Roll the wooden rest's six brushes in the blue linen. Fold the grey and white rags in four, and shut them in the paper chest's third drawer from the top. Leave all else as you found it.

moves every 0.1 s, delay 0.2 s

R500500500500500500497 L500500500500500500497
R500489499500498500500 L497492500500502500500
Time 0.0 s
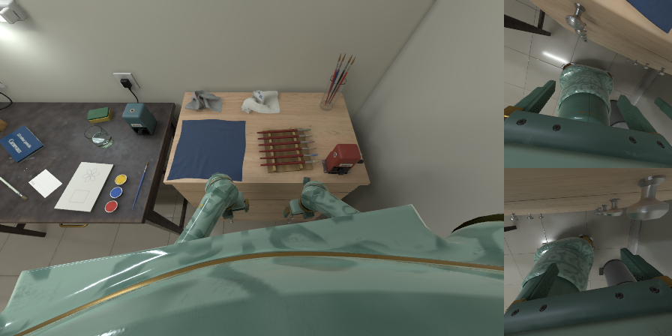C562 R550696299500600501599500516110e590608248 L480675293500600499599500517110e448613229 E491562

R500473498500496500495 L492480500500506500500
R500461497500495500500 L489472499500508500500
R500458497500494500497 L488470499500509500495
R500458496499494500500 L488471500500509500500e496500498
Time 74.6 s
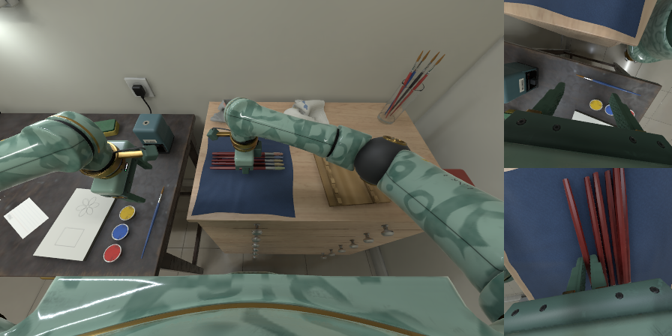C558 R496628327500600499501501600010e562575299 L431611305500598518500518402079e370559257 E500558

R500499504
R500496502
R500493500
R500491499
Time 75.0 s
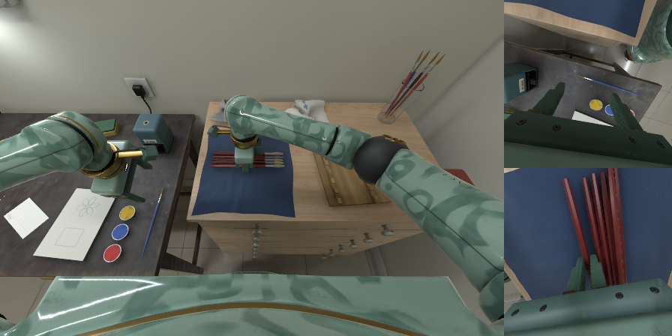C558 R496628329500600499501501600010e562574299 L431611305500598518500518402079e370559257 E500558

R500492500
R500495505
R501498512
R501499515
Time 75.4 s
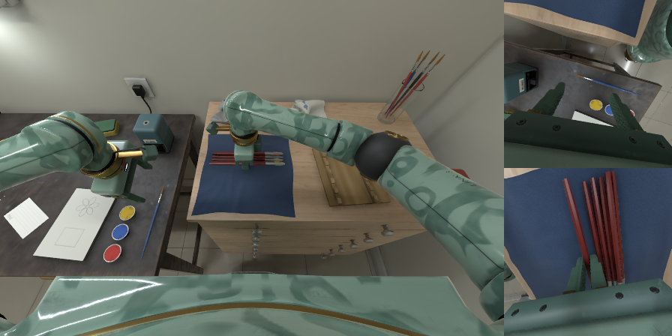C558 R496625330500600500501500600010e562572300 L431611305500598518500518402079e370559257 E500558

R500499514
R500499509
hold
hold
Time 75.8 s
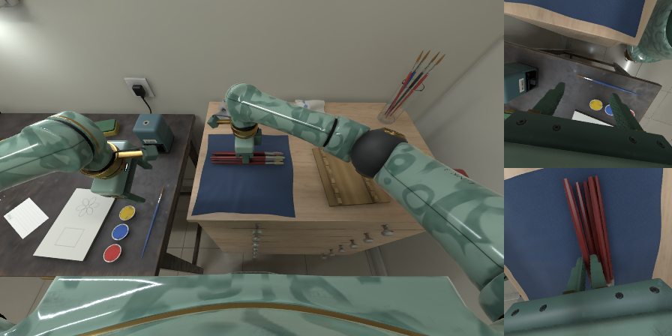C558 R496625335500600499501501600010e560571300 L431611305500598518500518402079e370559257 E500558

R500500499
hold
hold
hold
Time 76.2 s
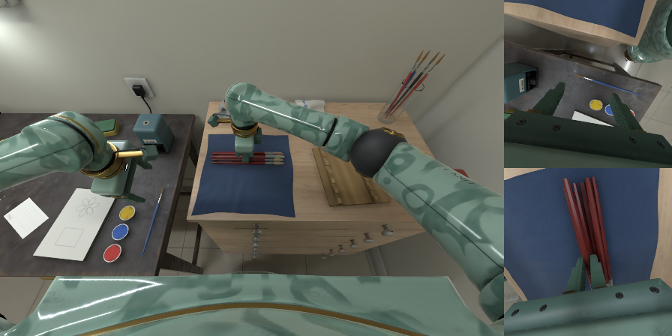C558 R496625336500600500501500600010e559571300 L431611305500598518500518402079e370559257 E500558

hold
hold
hold
hold
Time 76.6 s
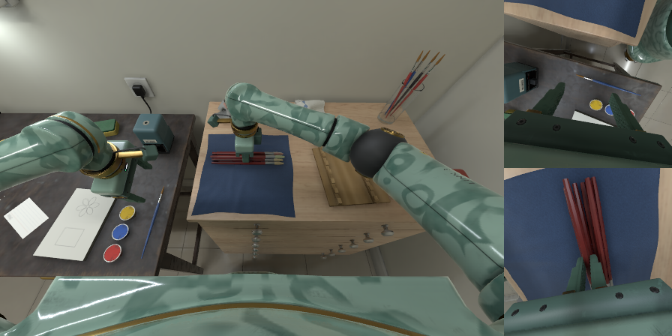C558 R496625336500600500501500600010e559571300 L431611305500598518500518402079e370559257 E500558

hold
hold
hold
R500501500
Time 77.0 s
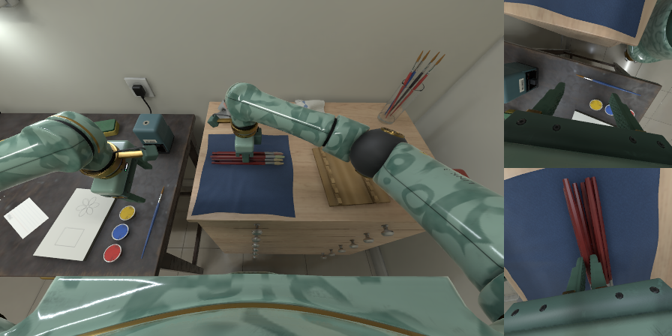C558 R496625336500600500501500600010e559571300 L431611305500598518500518402079e370559257 E500558

R500503499
R500504499
R500504499
hold
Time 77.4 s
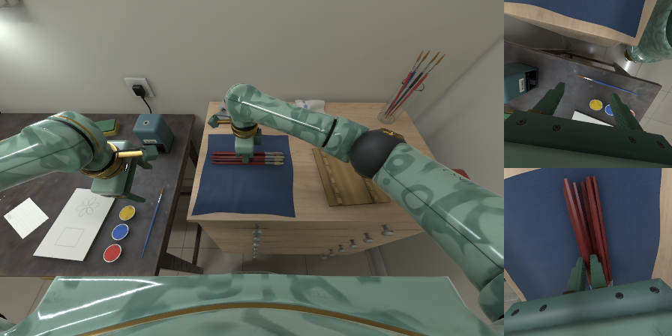C558 R496626336500600499501501600010e559572300 L431611305500598518500518402079e370559257 E500558

hold
hold
hold
hold
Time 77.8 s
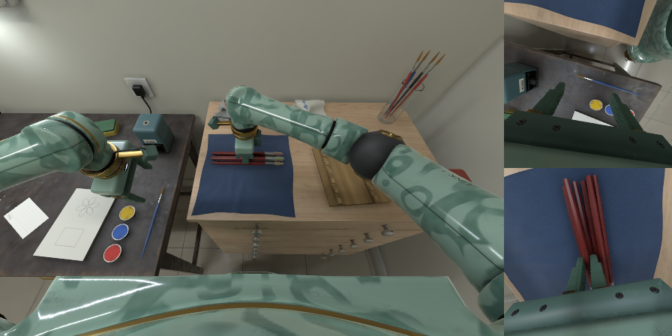C558 R496627336500600500501500600010e559572300 L431611305500598518500518402079e370559257 E500558

R500500500500500500490
hold
R500499500500500500510
R500499500500500500505
hold
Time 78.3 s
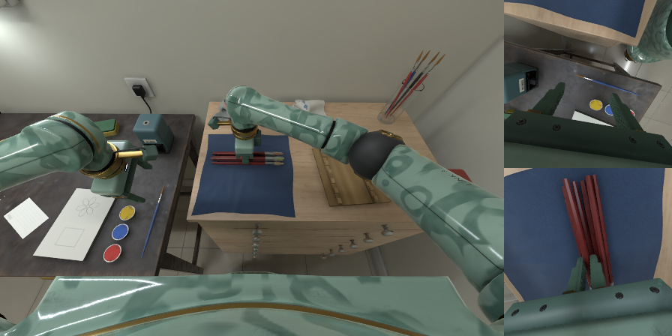C558 R496627336500600500501501600010e559572300 L431611305500598518500518402079e370559257 E500558

hold
R501497499
R501494499
R500491500
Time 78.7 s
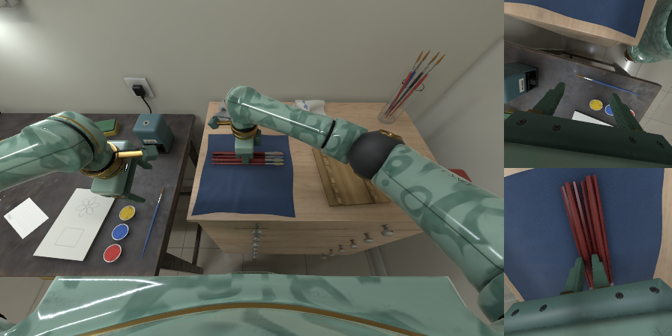C558 R496627336500600499501501600015e559572300 L431611305500598518500518402079e370559257 E500558

R500490500
R500489499
R500490499
R500492500
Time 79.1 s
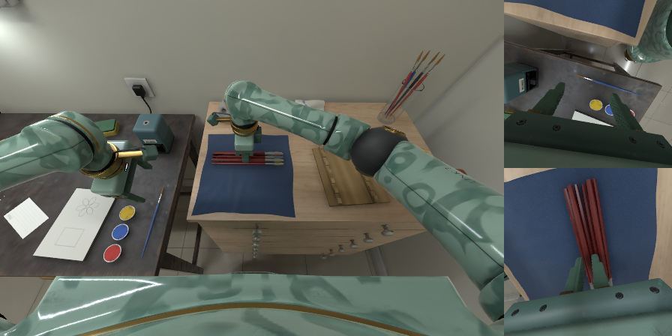C558 R496623336500600500501500600015e559571301 L431611305500598518500518402079e370559257 E500558

hold
hold
hold
R506498505500500500504 L512501513498500500493
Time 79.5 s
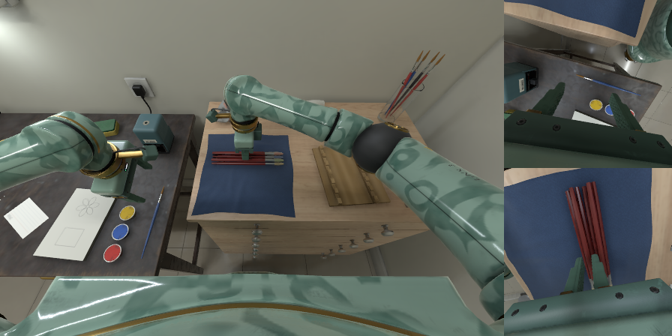C558 R496620336500600500501500600015e560569302 L431611305500598518500518402079e370559257 E500558

R511497510500500500508 L523502527497500500485
R515497514 L530503534496500500500
R515497514500500500503 L529503534497500500493
R514496513 L529502532497500500500
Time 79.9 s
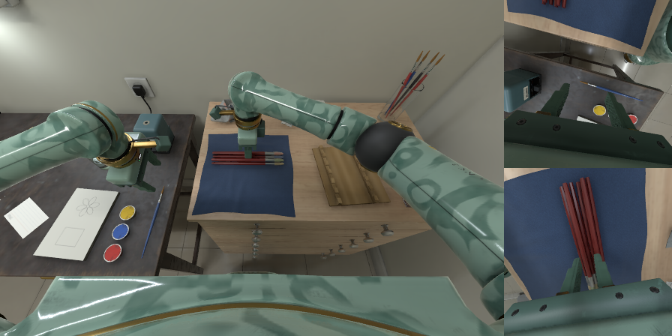C558 R499620338500600499501501600023e561568302 L437611312500599515500515401064e374563264 E500558

R513496512501500500504 L528502532497500500493
R514497513 L529502533497500500500
R514498513 L529503533497501500497
R512500514 L527505533497500500500
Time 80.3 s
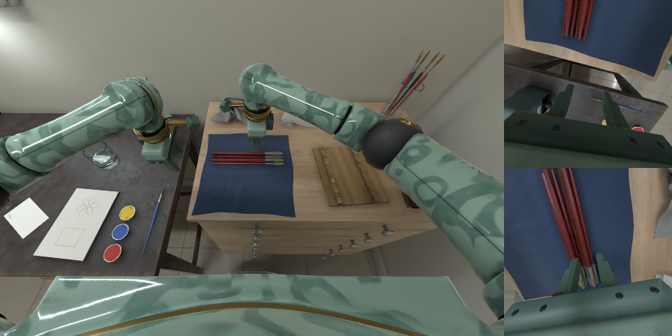C558 R505618344500600500501500600030e564567302 L449613326500600509500509400050e388568280 E500558

R511502515500500500503 L526508532498500500496
R510503515 L526509532499500500500
R509504514 L526509533499500500496
R509504514 L526510533499500500500
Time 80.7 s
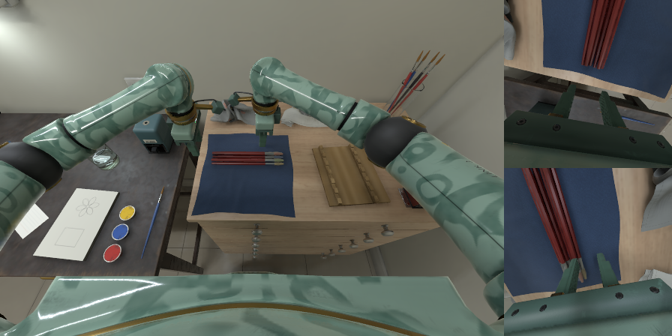C558 R510619350500600500501500600033e565566303 L460616340500600504499504400043e403569291 E500558

R509504515500500500503 L526510533499500499497
R510504515 L526510533499500499500
R509504514 L524509530499500500500
R506502509501500500500 L516505519
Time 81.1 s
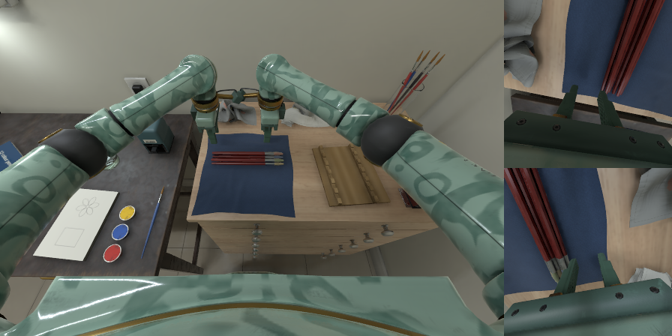C558 R514621357500600499501501600036e563566303 L472620354500600501499501400036e421570299 E500558

hold
hold
hold
hold
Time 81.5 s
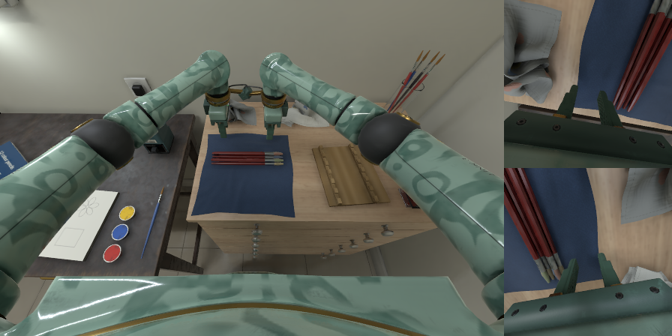C558 R516622360500600500501500600036e561565303 L477622360500600500499500400036e434567302 E500558

L500500500
R500502499 L500503499
R500508498 L500508498
R500512497 L500512497
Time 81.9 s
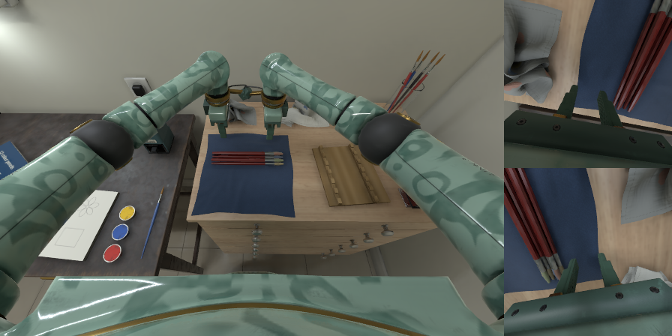C558 R516622360500600500501500600036e561565303 L477622360500600500499500400036e434568302 E500558

R500513497 L500513497
R500511497 L500511498
R500507498 L500507499
R500504499 L500504499
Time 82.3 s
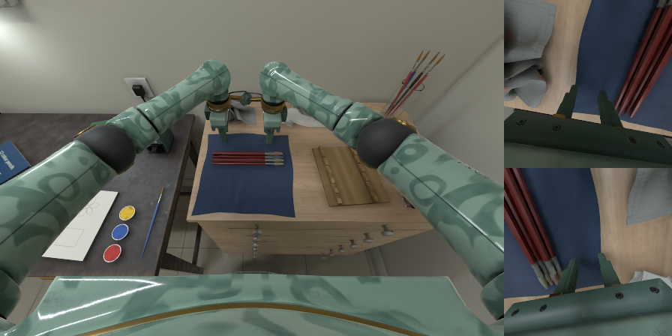C558 R516627359500600500501500600036e561567302 L477627359500600500499500400036e434570301 E500558

R500503500 L500503499
R500503499 L500503500
R500503499 L500503500
R500502500
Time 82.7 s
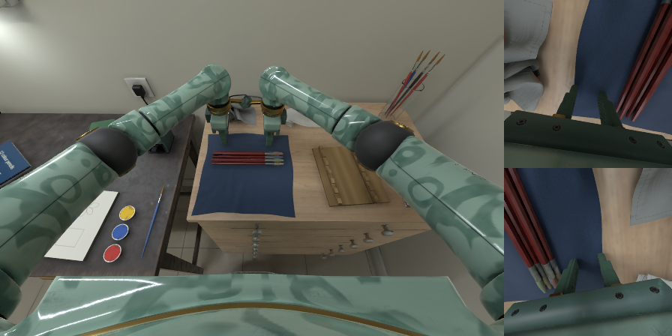C558 R516629359500600500501500600036e560568302 L477629359500600500499500400036e434571301 E500558

hold
hold
R500501499 L500501500
R500502499 L500502499
hold
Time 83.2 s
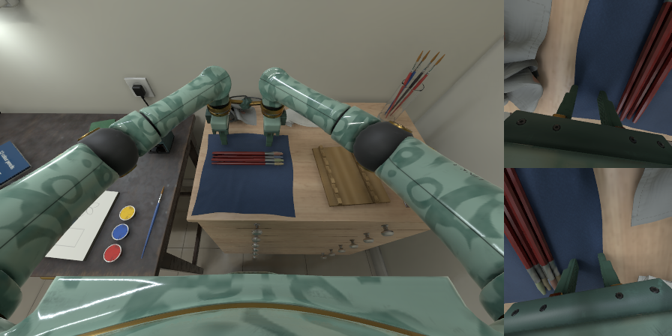C558 R516630359500600500501500600036e560568302 L477630359500600500499500400036e435571301 E500558

hold
hold
L500501500
L500502500
hold
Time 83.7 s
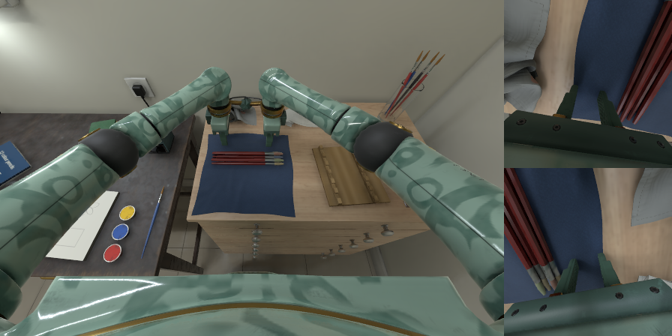C558 R516630359500600500501500600036e560569302 L477631359500600500499500400036e435571301 E500558

L500501500
hold
hold
L500502500
L500503500
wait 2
R500502499499500500496 L500503499500500500496
R500502498
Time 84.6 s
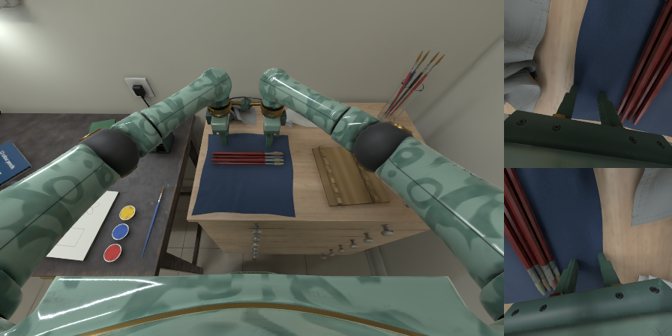C558 R516630359500600500501500600036e560569302 L477631359500600500499500400036e435571301 E500558

R500502497500500500497 L500503498500500500497
R500502497500500500494 L500503497500499500494
R500502497 L499503497
R500502497499500500495 L499503497500500500495
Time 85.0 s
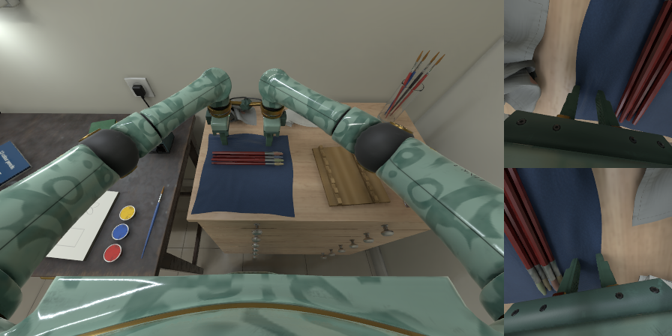C558 R515630358500600501501499600027e561569302 L477631359500600500499500400026e435572301 E500558

R500502497 L499503497
R500502497499500500497 L500503497499500500497
R500502496 L500503497
R500502496499500500496 L499503497500500500496
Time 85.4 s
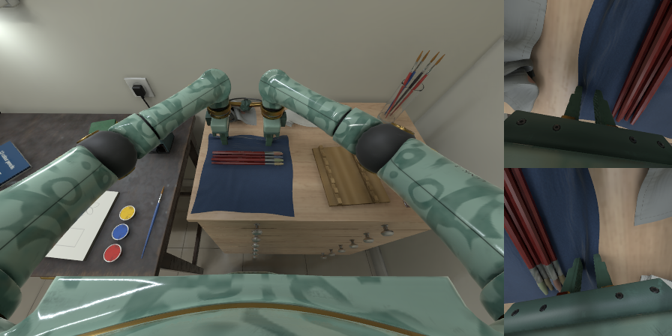C558 R515630358500600501501499600019e561569302 L477631358500600501499501400018e434572300 E500558

L499503496
R501502497500500500496 L499503496499500500496
R501502497
R501502497499500500497 L499503497500500501497
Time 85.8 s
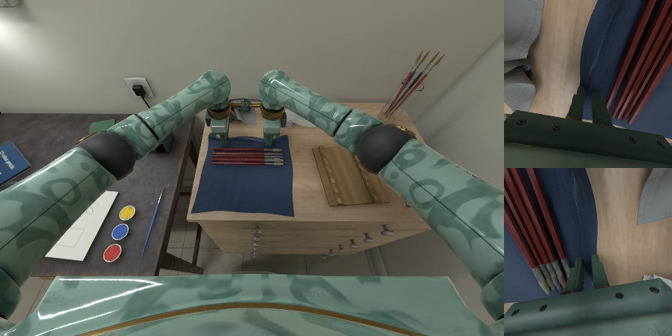C558 R515630357500600500501500600011e562570301 L477631357501600501500501400011e433573300 E500558

R500502497 L499503497
R500502497500500499497 L499503496499500500497
R501502497 L499503496499500500500
R501501497499500500505 L499503497499500500505
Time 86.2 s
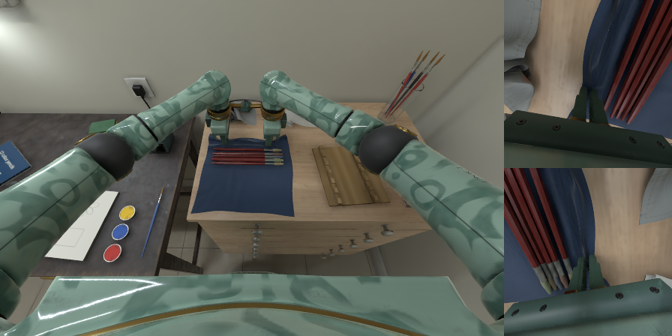C558 R515630356499600500501500600003e563570301 L477631357500600501500501400002e432573300 E500558

R501501498499500500500
L499503499500500501497
R501502499500500500497
hold
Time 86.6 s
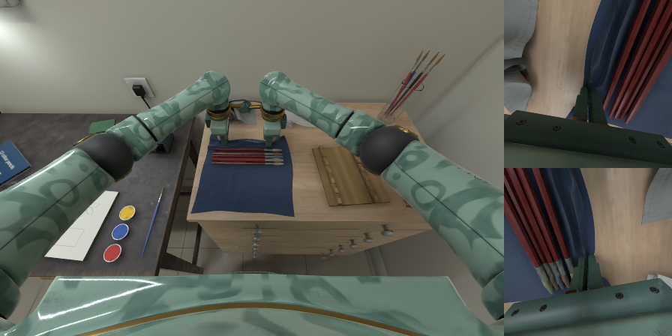C558 R515630355500600500501500600005e564570301 L477631356501600500500500400004e432573300 E500558

R501501499 L499502498499500500500
hold
L499502498499500500504
R501500499500500499504
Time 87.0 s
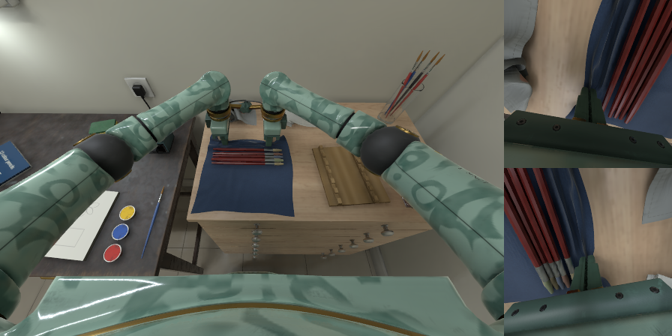C558 R515630355499600500501500600002e564570301 L477631356500600500499500400002e432573299 E500558

L499501499
R500500499
hold
hold
hold
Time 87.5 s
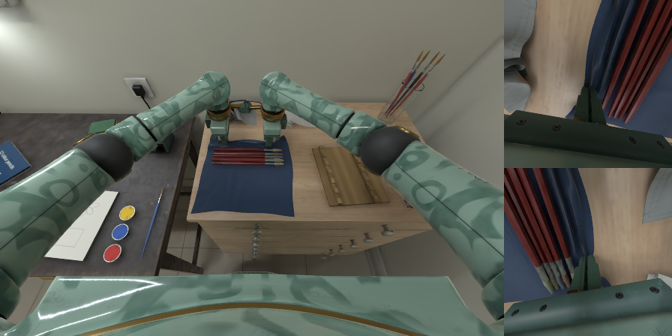C558 R515630355500600500501500600002e564570301 L477631355501600500499500400002e432573299 E500558

hold
R500496498502500500500 L499497498503500501500
R500492496505500500500 L499493496505500500500
R501490495506500500500 L499490495506500500500
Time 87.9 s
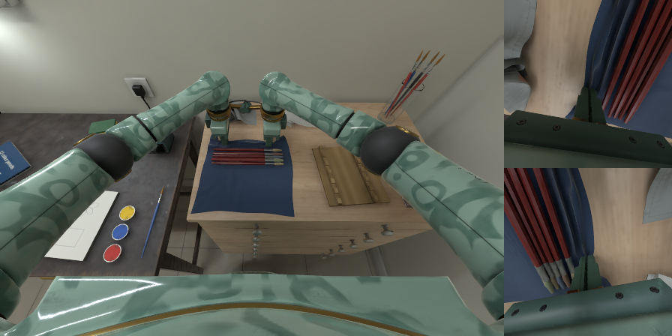C558 R515630355500600500501500600002e564570301 L477631355501600500499500400002e432573299 E500558

R501490496506500500500 L500490495506500500500
R501490496506500500500 L500490496507500500500
R500490495507500500500 L500490495507500500500
R500491493508500500500 L499491493507500500500
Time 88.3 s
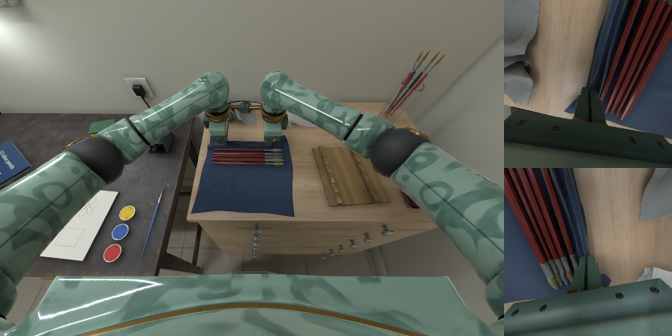C558 R516626353500600508501492600002e569571300 L477628354500600508499508400002e426574298 E500558

R500492491509500500500 L499493491508500500500e487507492
R500493490509500500500 L500493490509500500500
R500493490509500499500 L500493489510500500500
R500493490509500499500 L500493489510500500500
